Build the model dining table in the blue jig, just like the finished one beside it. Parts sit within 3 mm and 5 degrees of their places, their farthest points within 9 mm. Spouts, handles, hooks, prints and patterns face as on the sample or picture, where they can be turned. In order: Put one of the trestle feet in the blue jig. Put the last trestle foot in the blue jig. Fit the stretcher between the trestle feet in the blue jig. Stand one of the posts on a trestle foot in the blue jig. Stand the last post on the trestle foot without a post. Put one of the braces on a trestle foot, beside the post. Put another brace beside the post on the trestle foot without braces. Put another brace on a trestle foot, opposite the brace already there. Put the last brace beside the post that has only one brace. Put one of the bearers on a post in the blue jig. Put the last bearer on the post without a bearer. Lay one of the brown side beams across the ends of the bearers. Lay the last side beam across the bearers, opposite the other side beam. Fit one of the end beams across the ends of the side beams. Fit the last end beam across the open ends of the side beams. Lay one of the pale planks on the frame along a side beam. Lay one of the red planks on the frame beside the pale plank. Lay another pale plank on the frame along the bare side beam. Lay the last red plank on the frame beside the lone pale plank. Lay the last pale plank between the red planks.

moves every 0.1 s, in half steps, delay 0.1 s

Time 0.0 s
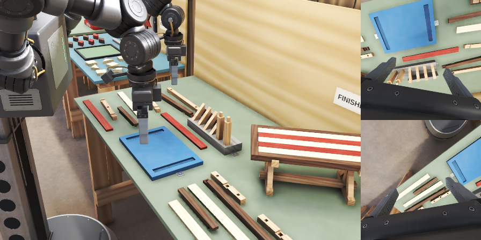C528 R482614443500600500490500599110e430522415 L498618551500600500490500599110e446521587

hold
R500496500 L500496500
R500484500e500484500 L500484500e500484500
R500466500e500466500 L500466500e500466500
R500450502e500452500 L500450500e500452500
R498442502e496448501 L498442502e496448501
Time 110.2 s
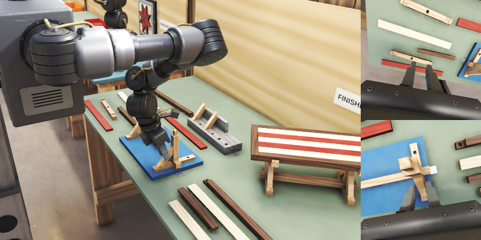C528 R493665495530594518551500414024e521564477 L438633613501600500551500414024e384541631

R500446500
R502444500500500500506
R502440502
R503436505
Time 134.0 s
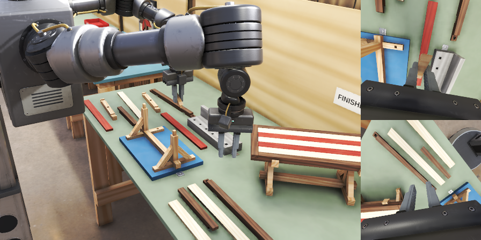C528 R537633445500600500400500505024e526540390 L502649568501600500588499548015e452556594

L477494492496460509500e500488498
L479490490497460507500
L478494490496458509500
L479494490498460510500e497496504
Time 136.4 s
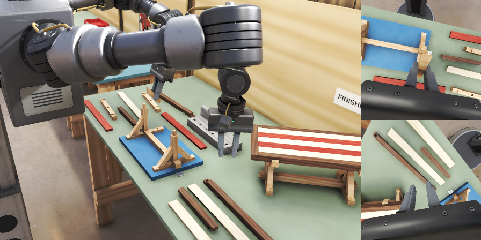C528 R537633445500600500400500505024e526540390 L479641557471594483451501587015e450550596

L498576500
L500590500
L500584500
L500570500
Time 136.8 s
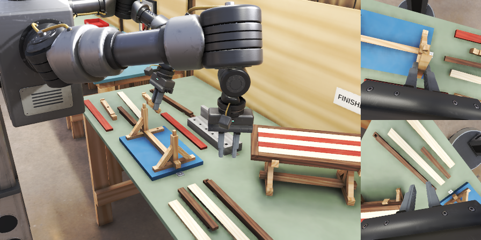C528 R537633445500600500400500505024e526540390 L479654556470594482450500586015e452560595

L500548500
L500530500
L500512500
hold
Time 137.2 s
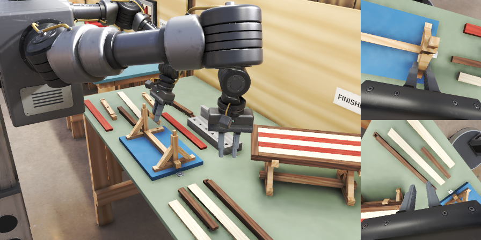C528 R537633445500600500400500505024e526540390 L479665556470594482450500586015e453568593

L500500500
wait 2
L496506499
L494510499499498504500
L494514497
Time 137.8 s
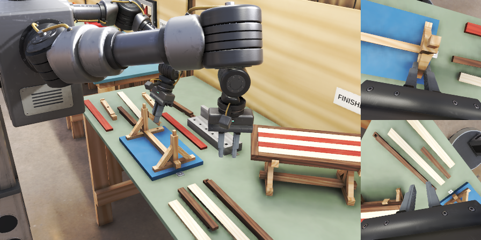C528 R537633445500600500400500505024e526540390 L479666556470594482450500586015e453568593

L496514497499500504500
L496514499
L498514500
L500514500
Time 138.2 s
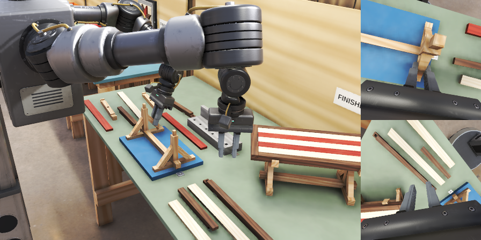C528 R537633445500600500400500505024e526540390 L478669556468593482449499586015e453571591

L500518500
L500520502
L500520502
hold
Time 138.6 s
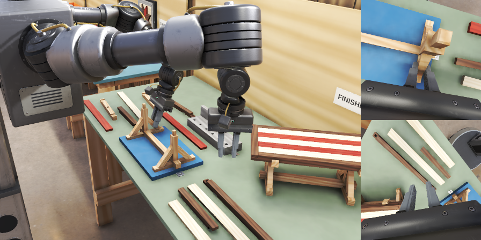C528 R537633445500600500400500505024e526540390 L478671556468593482449499586015e453573591

hold
L500504500
L500500500500500500510
L500500500500500500509
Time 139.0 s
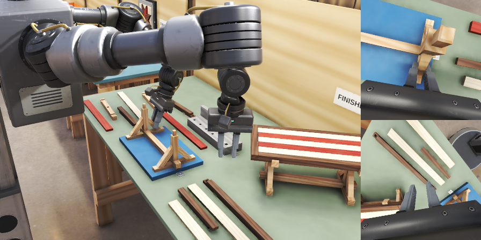C528 R537633445500600500400500505024e526540390 L478672556468593482449500586015e453573591

hold
hold
hold
hold
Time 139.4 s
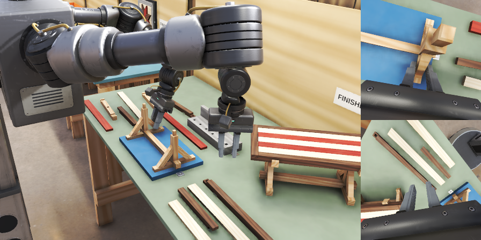C528 R537633445500600500400500505024e526540390 L478672556468593482449500586024e453573591

hold
hold
hold
L498488500
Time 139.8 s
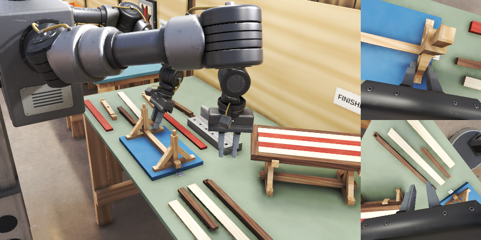C528 R537633445500600500400500505024e526540390 L478672556468593482449500586024e453573591

L498476500
L500460500
L500452500
L500446500
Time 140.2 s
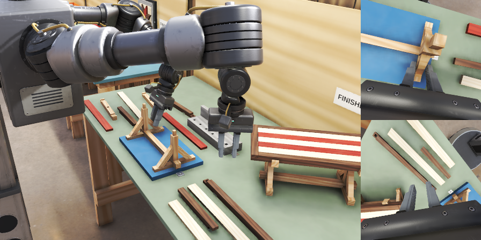C528 R537633445500600500400500505024e526540390 L478666556468593482449500586024e453569593

L498444500
L498446500e497456507
L498444502500502500510
L493442507498506498500
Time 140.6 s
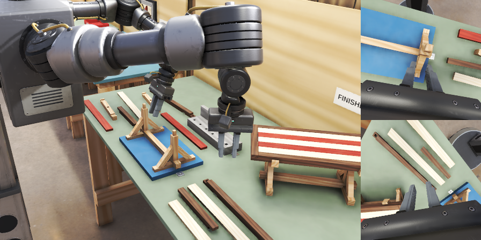C528 R537633445500600500400500505024e526540390 L478657556468593482449500586024e452563594

L485442514497510495500
L475450524497518493500
L465466532496526491500
L458486541494532489500
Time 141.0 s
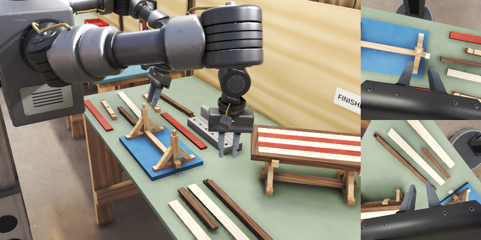C528 R537633445500600500400500505024e526540390 L474645559470594483457503590034e446553601

L453502546492536486500
L450514548494538487500
L450520548494538487500
L450522548494538487500e450498539
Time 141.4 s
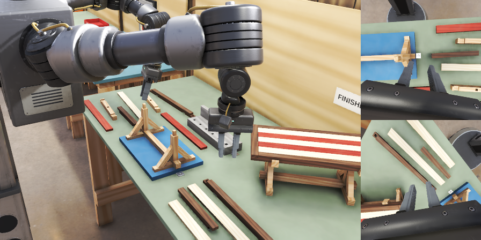C528 R537633445500600500400500505024e526540390 L465646568475596486481509598034e437552610

L450524550496540487500
L450524548496540487500
L448524547496540487500
L450524548496538489500
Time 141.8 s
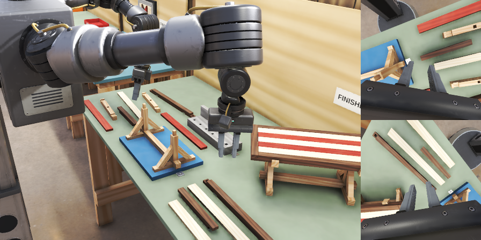C528 R537633445500600500400500505024e526540390 L457650576480597489505513599034e429552616

L450524550498538489500
L450524550500540490500
L450524548500540488500e440504529
L450524548500540488500
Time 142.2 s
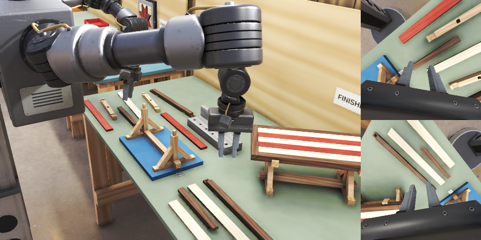C528 R537633445500600500400500505024e526540390 L446655587485599492536513593034e414555625

L450524548500540490500e429516529
L450524548500540490500e424528526
L450524548502540490500e422528524
L450522548502540490500e423516520
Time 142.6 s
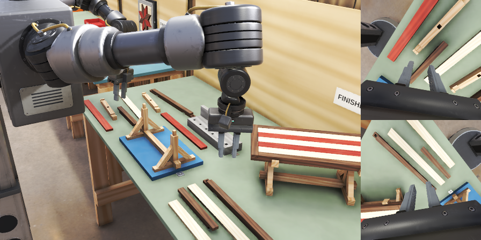C528 R537633445500600500400500505024e526540390 L437660596491599495560509579034e400559630

Re500500502 L453522546502540490500e420522515
L453522546501538492500e416526513
L453522546503538493500e419524509
L460518541503532493500
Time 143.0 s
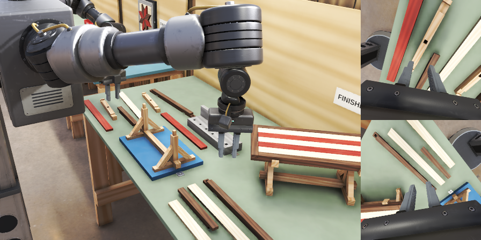C528 R537633445500600500400500505024e526540390 L428664604495600498577505563034e388562632

L467516533503528494500
L478512522503520496500
L487506514502512498500
L493502505
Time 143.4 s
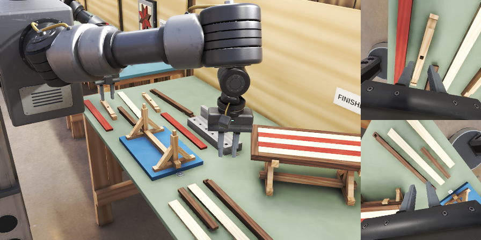C528 R537633445500600500400500505024e526540390 L422667611499600500588501547034e377564633

hold
hold
L500500500
hold
L502506500
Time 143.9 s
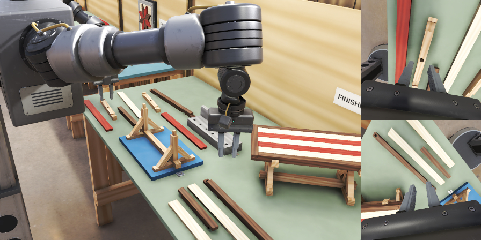C528 R537633445500600500400500505024e526540390 L421667612499600501589500546034e375564633

L502514500
L502526502500502498500
L502538502
L502548502
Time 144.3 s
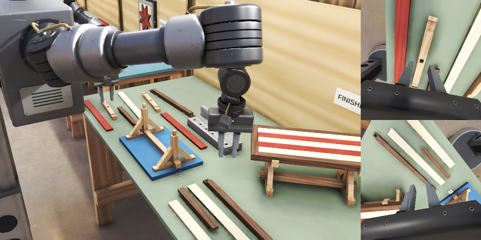C528 R537633445500600500400500505024e526540390 L421670612500600501589500545034e376565633

L502548500498500500500
L500540500
L500528500
L500516500
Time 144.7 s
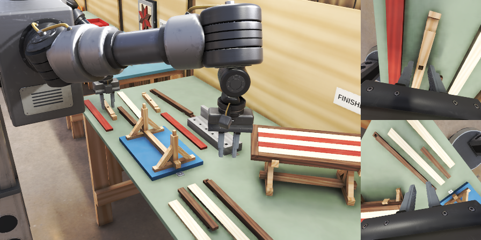C528 R537633445500600500400500505024e526540390 L421679612500600500589500545034e378570633

L500506500
hold
hold
L500500500500500500466
hold
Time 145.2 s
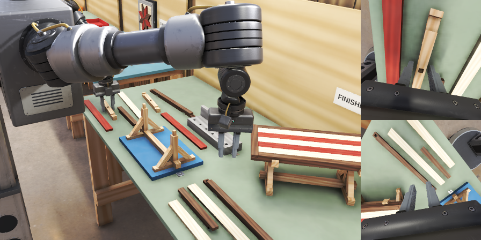C528 R537633445500600500400500505024e526540390 L421681612500600500589500545034e379572632

hold
hold
hold
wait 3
L500488500
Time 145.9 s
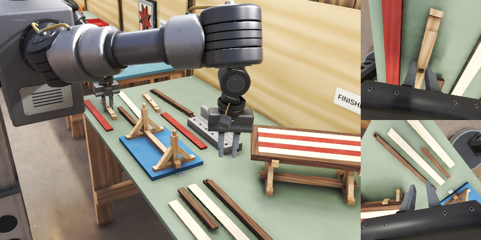C528 R537633445500600500400500505024e526540390 L421681612500600500589500545019e379572632

L500476498
L506462491500506500500
L514456480500514500500e516474501
L527456466500524500500
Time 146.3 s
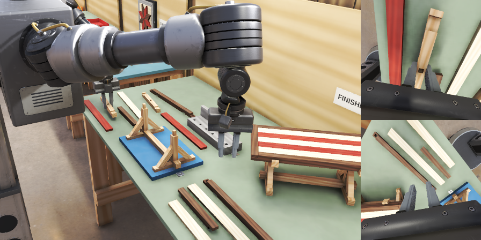C528 R537633445500600500400500505024e526540390 L422675611501600500591500541019e378568633

L539460454500532500500
L545462445500538500500
L548460442500542500500
L546462441500542500500
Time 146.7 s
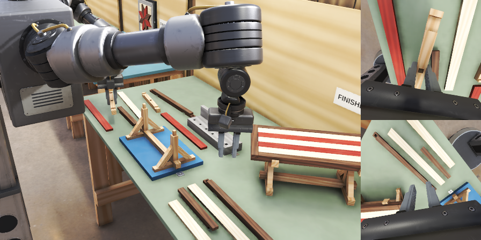C528 R537633445500600500400500505024e526540390 L429668602501600500598499522019e386565632

L546462441500540500500
L546462441500540502500
L547460444500540502500e582470477
L547460444500540500500e578468474
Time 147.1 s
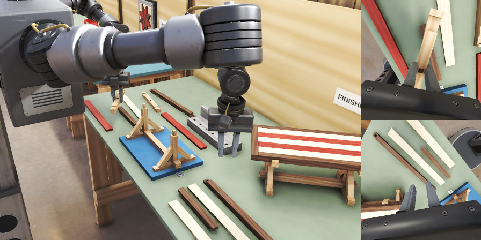C528 R537633445500600500400500505024e526540390 L438660591500600500600500494019e400562630

L548460442500542500500e577468470
L546460441500542500500e573472467
L546462441500540500500e572468465
L545460443500540500500e568468462
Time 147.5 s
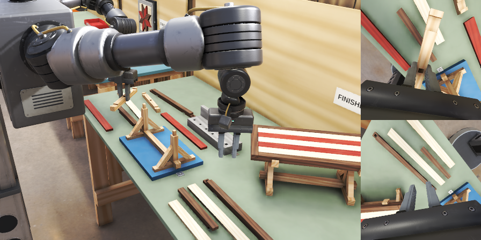C528 R537633445500600500400500505024e526540390 L448653579500600500594500466019e416556624

L548462442500540500500e567468460
L547460444500540500500
L546460441498540500500
L545462443498540500500
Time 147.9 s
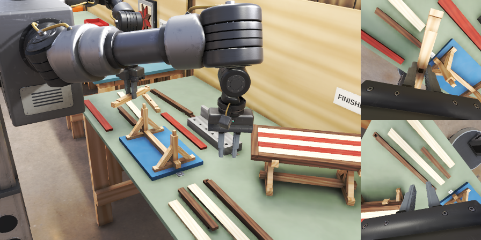C528 R537633445500600500400500505024e526540390 L457645568500600500581500442019e429549616

L543466445500540500500
L542474451500536500500
L537482452500534500500
L534490460500530500500
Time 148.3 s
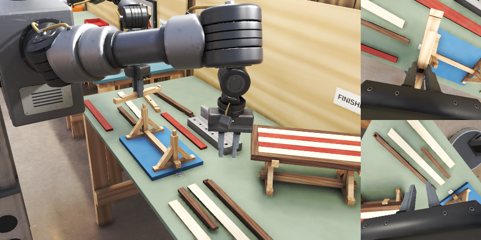C528 R537633445500600500400500505024e526540390 L466639556500600500561500421019e441544605

L527498466500524500500
L519506477498516498500
L509510485498510498500
hold
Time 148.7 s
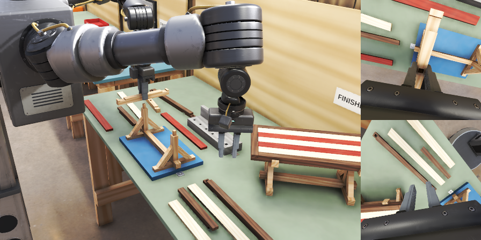C528 R537633445500600500400500505024e526540390 L470639551500600500551500414019e445544601

hold
L500500502
hold
L500500500
L500504500
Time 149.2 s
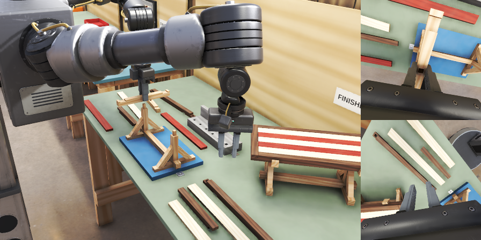C528 R537633445500600500400500505024e526540390 L470640551501600500550499414019e445545601

L500510500502500502500
L500516500
L500516500
L500514500e502506498
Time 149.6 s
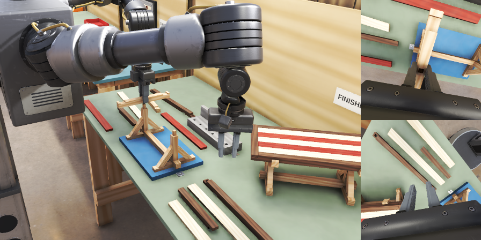C528 R537633445500600500400500505024e526540390 L470642551499600500550501414019e446546600

L500514500e502504498
L500512500
L500512500
L500512500
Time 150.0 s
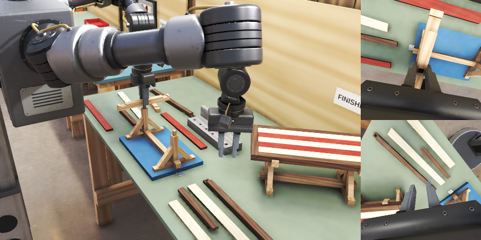C528 R537633445500600500400500505024e526540390 L470644551500600500550501414019e447547599

hold
hold
hold
L498512500
L498520500
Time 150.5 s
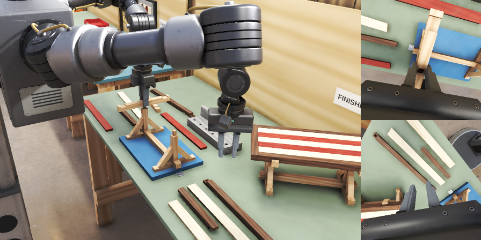C528 R537633445500600500400500505024e526540390 L470645551500600500550501414019e447548599

L498524500
L500522502
L500516502
hold
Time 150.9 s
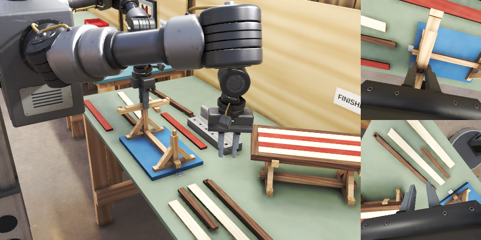C528 R537633445500600500400500505024e526540390 L470648551500600500550501414019e447551599

hold
L500504500
L500502500500500500510
L500500500500500500509
hold
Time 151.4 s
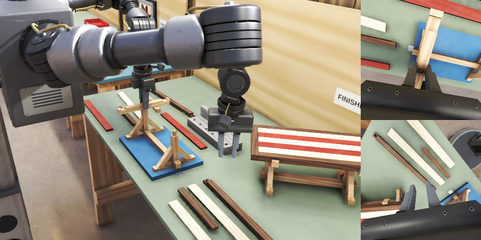C528 R537633445500600500400500505024e526540390 L470648551500600500550501414019e447551599

hold
hold
hold
L500490500
L500478500
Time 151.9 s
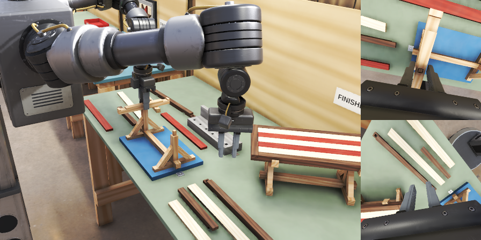C528 R537633445500600500400500505024e526540390 L470648551500600500550501414028e447551599

L500462502
L499456504500498500506
L500458512500492500500
L499468526500486500500
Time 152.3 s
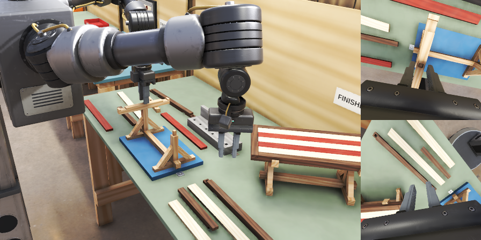C528 R537633445500600500400500505024e526540390 L470641552500600500551500414033e446546600

L497484546500476500500
L498494563500468500500
L499504573500464500500
L498510577500462500500e458506537
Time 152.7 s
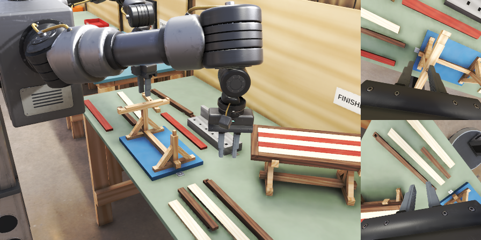C528 R537633445500600500400500505024e526540390 L470638561500600500565500424034e440543605

L498520577502460500500e458508539
L498524577502460500500
L498530577500462500500
L498534577500462500500
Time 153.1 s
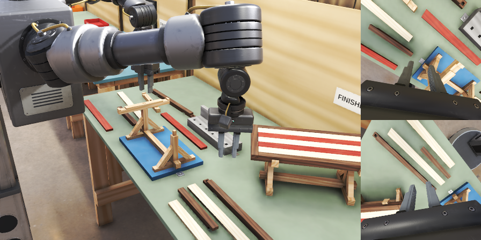C528 R537633445500600500400500505024e526540390 L470641576499600501583501444034e432545613

L498536577500460500500
L498534577502460498500
L498534577502460498500
L498534575500462498500
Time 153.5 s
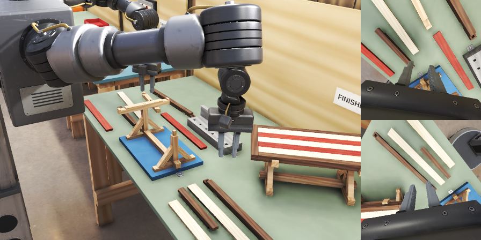C528 R537633445500600500400500505024e526540390 L470649593499600501596501471034e423553620

L498534575500462500500
L498534577500462500500
L498534577502462500500e481522513
L498534577502460498500e484520507
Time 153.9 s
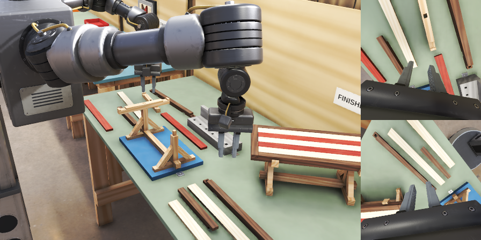C528 R537633445500600500400500505024e526540390 L469656608499600500600501497034e418558623

L498534577500460498500
L496532575500460498500
L497532573500462500500
L498530567502466500500
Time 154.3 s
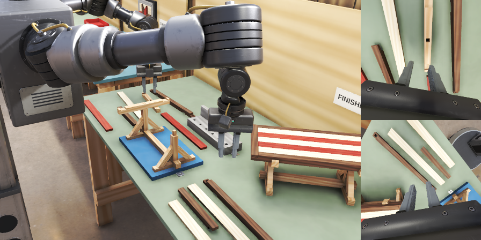C528 R537633445500600500400500505024e526540390 L469663623499600500597501524034e416563624

L499524557502472500500
L500520543500478498500
L501512529500484498500
L499508518500490500500
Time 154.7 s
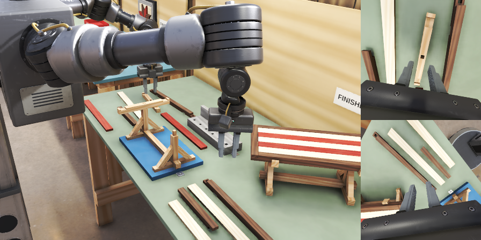C528 R537633445500600500400500505024e526540390 L469667632500600500592500539034e417566624

L500502508
hold
L500500500
hold
hold
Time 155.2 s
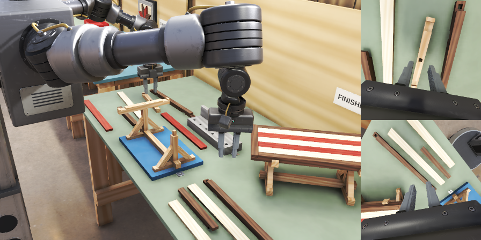C528 R537633445500600500400500505024e526540390 L469667633499600500591500541034e417567623

hold
L500508500
L500520500
L498536500
L498546500500498498500
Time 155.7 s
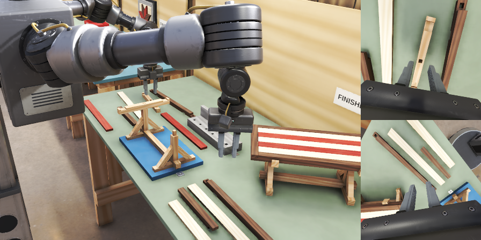C528 R537633445500600500400500505024e526540390 L469670633499600500591500541034e417568623

L498550500
L500544500
L500534498
L500522498
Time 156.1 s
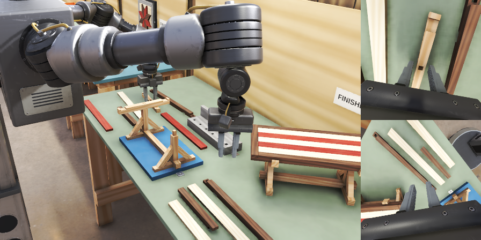C528 R537633445500600500400500505024e526540390 L468680633500600500591500542034e419575621

L500510500
hold
hold
L500500500500500500466
hold
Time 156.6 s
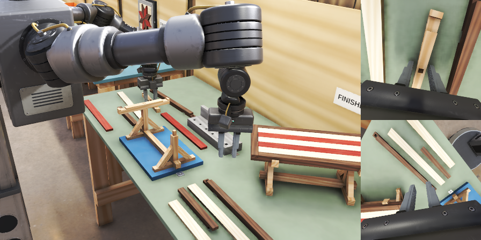C528 R537633445500600500400500505024e526540390 L468681633500600500591500542034e419576621

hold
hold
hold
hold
